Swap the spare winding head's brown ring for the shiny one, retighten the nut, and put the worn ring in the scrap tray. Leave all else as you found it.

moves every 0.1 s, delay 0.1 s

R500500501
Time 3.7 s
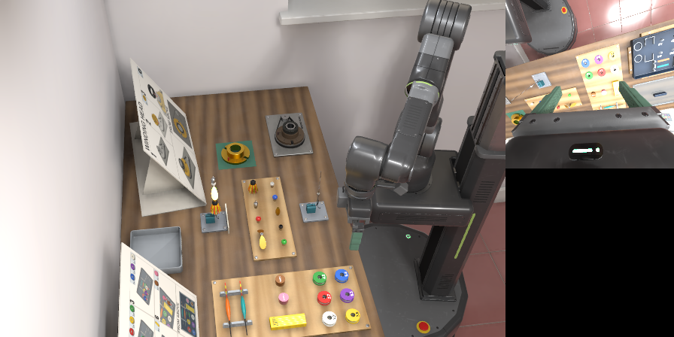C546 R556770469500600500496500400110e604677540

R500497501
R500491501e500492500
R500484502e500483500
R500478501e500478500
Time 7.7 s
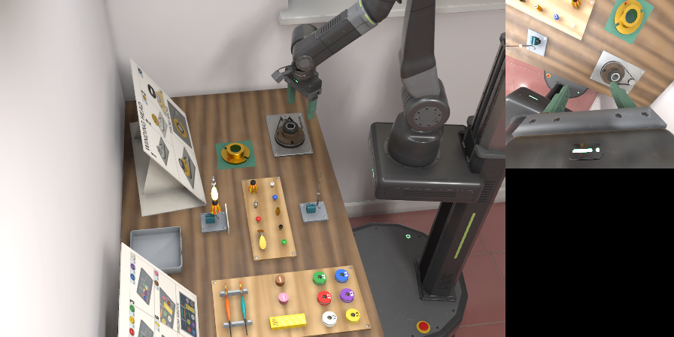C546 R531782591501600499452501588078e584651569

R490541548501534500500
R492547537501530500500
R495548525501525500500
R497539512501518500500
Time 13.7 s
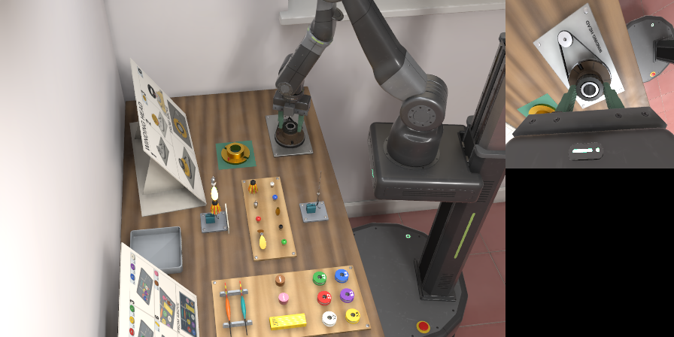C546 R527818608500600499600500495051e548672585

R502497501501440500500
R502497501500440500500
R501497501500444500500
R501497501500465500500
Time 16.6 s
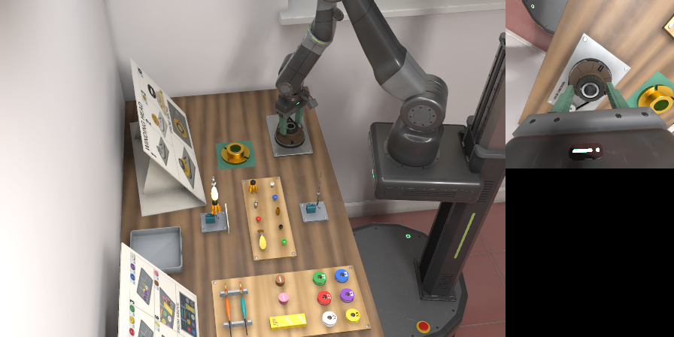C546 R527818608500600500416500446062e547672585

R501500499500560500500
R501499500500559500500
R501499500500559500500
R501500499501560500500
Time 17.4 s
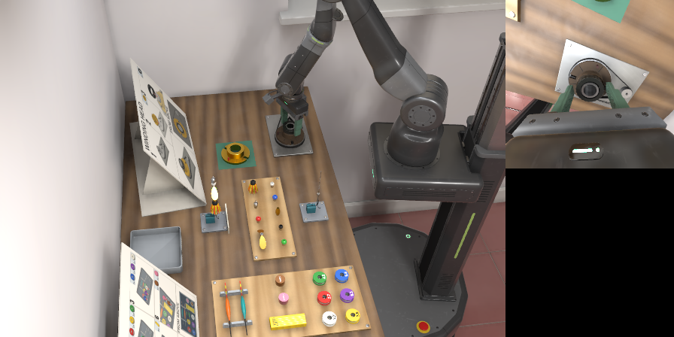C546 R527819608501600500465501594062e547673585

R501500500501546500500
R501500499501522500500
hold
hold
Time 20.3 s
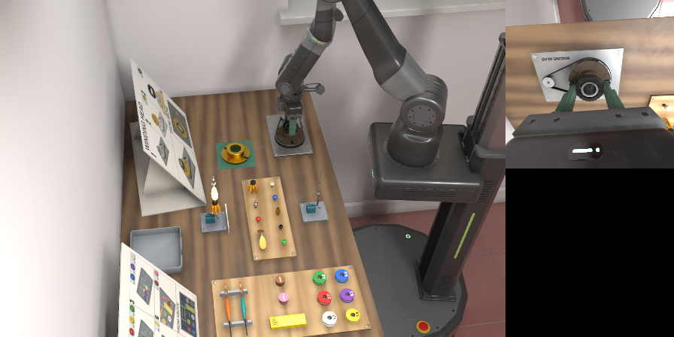C546 R527818608500600500539500408051e547672585

R503498501500441500500
R503498501500440500500
R502498501501440500500
R502498502501440500500
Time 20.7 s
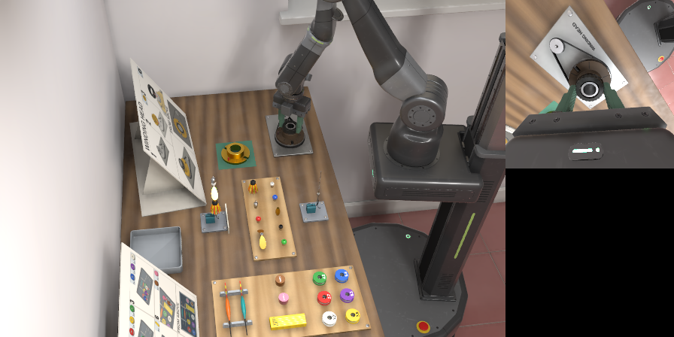C546 R527818608500600499596500472051e548672585

R502497502501440500500
R501497502501441500500
R501497502501441500500
R501497502501440501500
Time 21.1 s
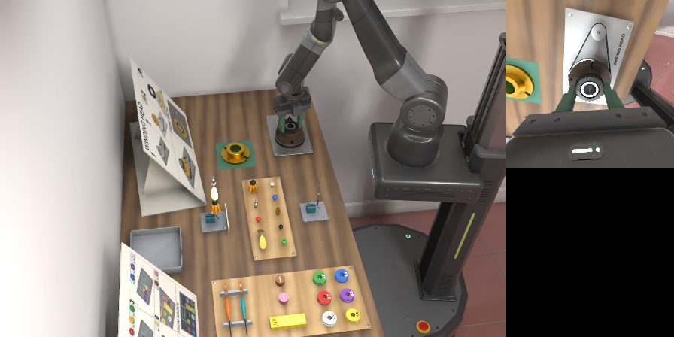C546 R527818608500600499582500557051e548672585

R500497502500453501500
R500497502500477501500
hold
hold
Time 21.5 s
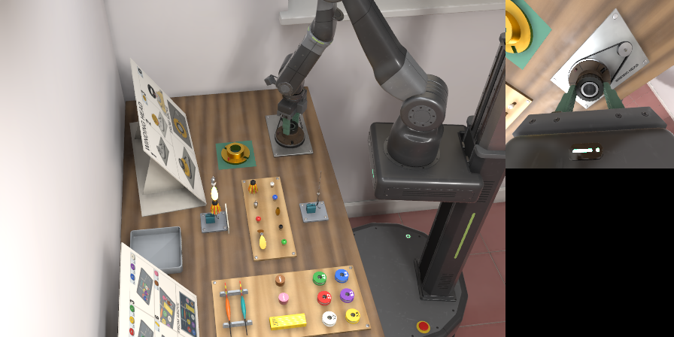C546 R527818608500600500550500586051e548672585

R500497501500500501510
hold
hold
hold
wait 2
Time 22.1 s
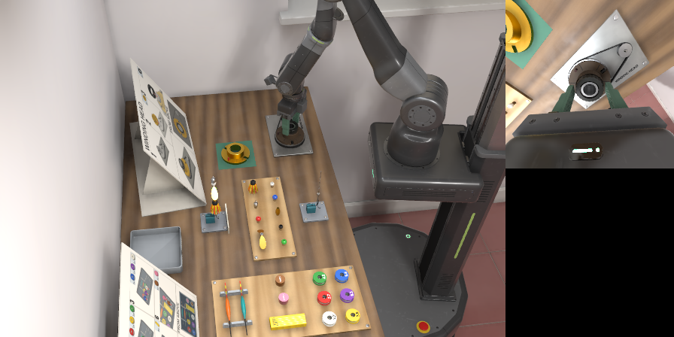C546 R527818608500600500550500587061e548672585

R501500500500505500500
R501500500500525500500
R501499499500547500500
R501499499500558500500
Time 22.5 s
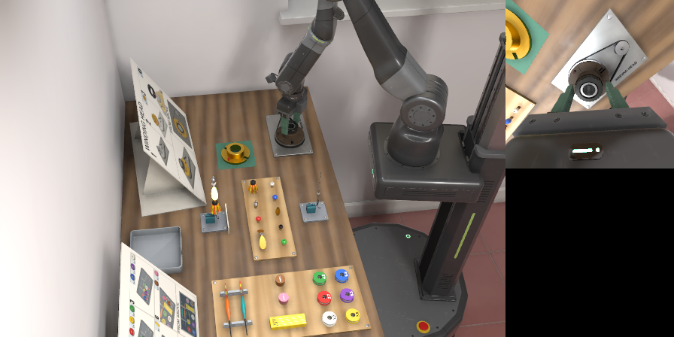C546 R527818609500600499571501571061e548672585

R501500499500559500500
R501500500500559500500
R501499500500560499500
R500499500500560499500
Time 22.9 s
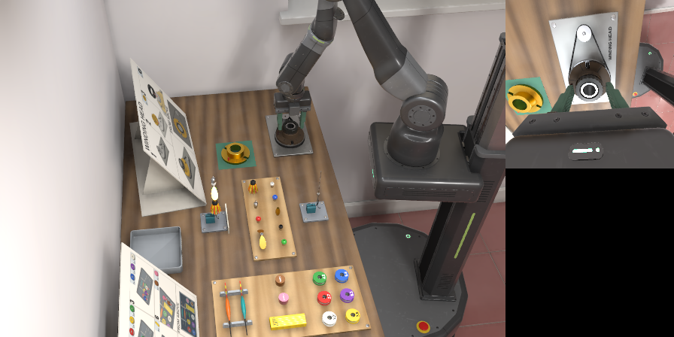C546 R527818608500600500599500490061e548672585

R500500499500559500500
R501500499500559500500
R502499499500560500500
R501499500500560500500
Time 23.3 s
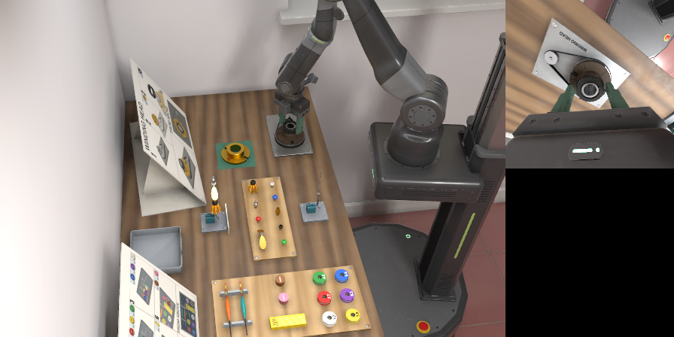C546 R527818608500600500554500416061e548672585

R501499500500559500500
R501500500500559500500
R501500499500560500500
R501499499500560500500
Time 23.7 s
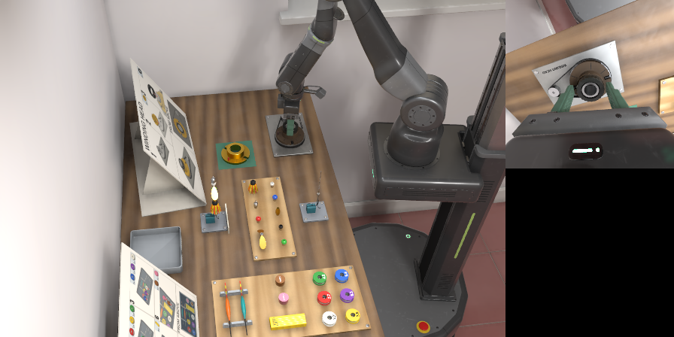C546 R527818608500600500468500405061e548672585

R501499499500559500500
R500499500500559500500
R500500500500560500500
R501500500500560500500
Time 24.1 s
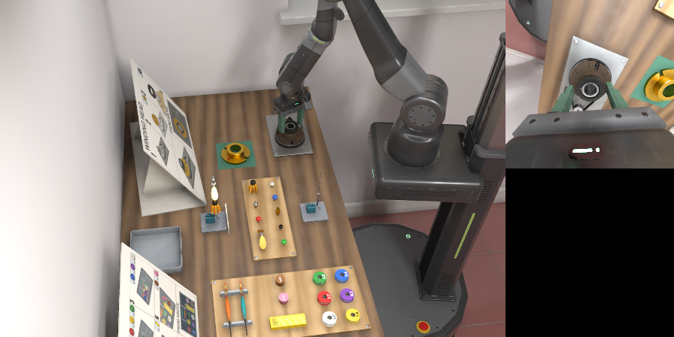C546 R527818608500600500406500466061e548672585

R501499499500559500500
R501499499500559500500
R501499499500560500500
R501500500500560500500
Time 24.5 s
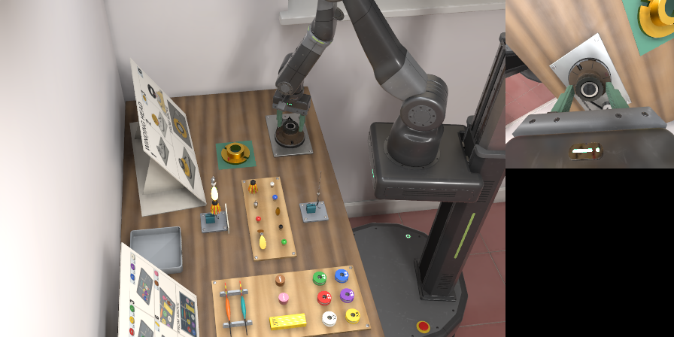C546 R527818608500600500415500552061e548672585

R501500500500559500500
R501500499500559500500
R501499499500555500500
R501499500500535500500
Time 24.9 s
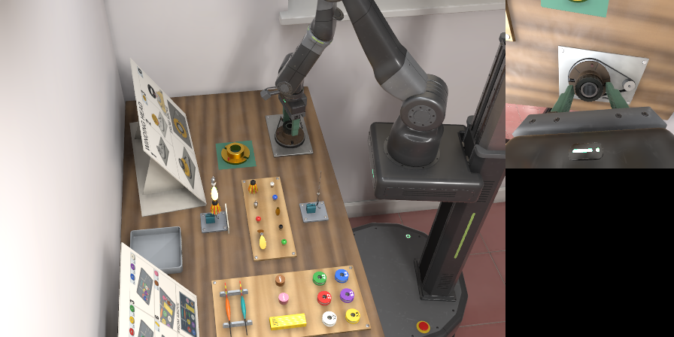C546 R527818608500600499486501599061e548672585

R501499500
hold
R501499499501500500500
hold
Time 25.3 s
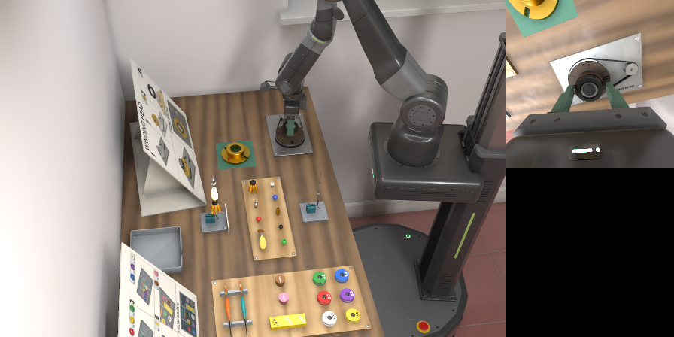C546 R527818608500600499507501600061e548672585

hold
R501500500500500501460
R501500500500500501460
R501499500500500500460
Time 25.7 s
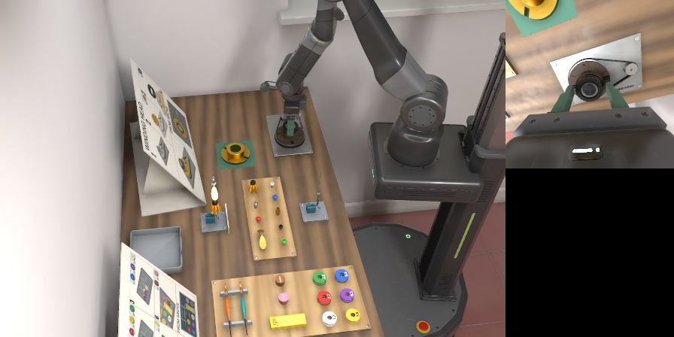C546 R527818608500600500507500600061e548672585

hold
hold
R500500500500500500460
R500500500500496500490
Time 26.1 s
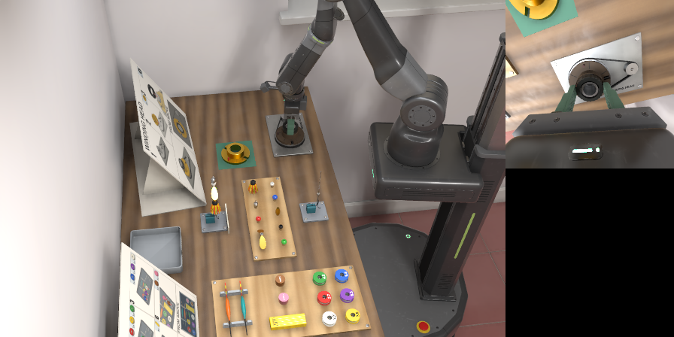C546 R527818608500600500507500600051e548672585

R501500500500475500490
R501499500500452501490
R501499500500442501500
R501499500500441500500
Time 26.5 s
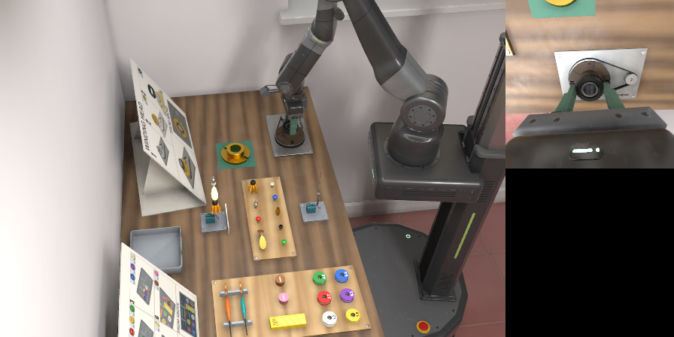C546 R527818608500600500460500592051e548672585

R501499500500441500500
R501499500500440500500
R501499499500440501500
R501499499500441501500
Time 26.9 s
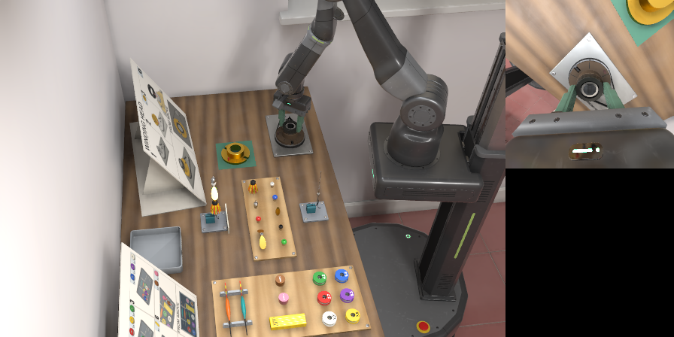C546 R527818608500600500404500527051e548672585

R501499499500441501500
R501499499500440501500
R502498499500440501500
R502498499500441501500
